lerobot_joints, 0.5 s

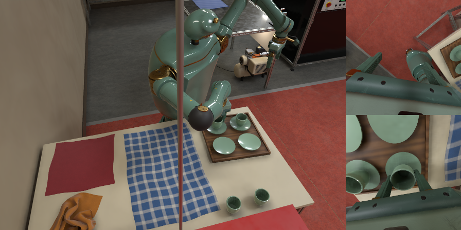R joints 109 25 -104 136 -122 93 -60, 323 -74 866, 1 0 -100, -61 -79 -1, 56. L joints 12 135 0 122 153 -80 46, 390 373 1031, 1 0 -100, 0 -100 0, 110. Torso joints 233. Base. Camera 734 -900 1774, -47 55 -69, 77 64 -2
{"right_j1.pos": 109.4, "right_j2.pos": 25.1, "right_j3.pos": -104.4, "right_j4.pos": 136.0, "right_j5.pos": -122.2, "right_j6.pos": 92.7, "right_j7.pos": -59.6, "right_grip.pos": 51, "left_j1.pos": 12.3, "left_j2.pos": 134.9, "left_j3.pos": 0.0, "left_j4.pos": 121.9, "left_j5.pos": 152.6, "left_j6.pos": -79.7, "left_j7.pos": 46.5, "left_grip.pos": 100, "t1.pos": 233.1, "forward.pos": 0.0, "left.pos": 0.0, "turn_left.pos": 0.0}

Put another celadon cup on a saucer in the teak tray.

{"right_j1.pos": 108.7, "right_j2.pos": 25.2, "right_j3.pos": -105.0, "right_j4.pos": 135.5, "right_j5.pos": -122.5, "right_j6.pos": 92.1, "right_j7.pos": -59.9, "right_grip.pos": 42, "left_j1.pos": 12.3, "left_j2.pos": 134.9, "left_j3.pos": 0.0, "left_j4.pos": 121.9, "left_j5.pos": 152.6, "left_j6.pos": -79.7, "left_j7.pos": 46.5, "left_grip.pos": 100, "t1.pos": 233.1, "forward.pos": 0.3, "left.pos": 0.0, "turn_left.pos": 0.0}
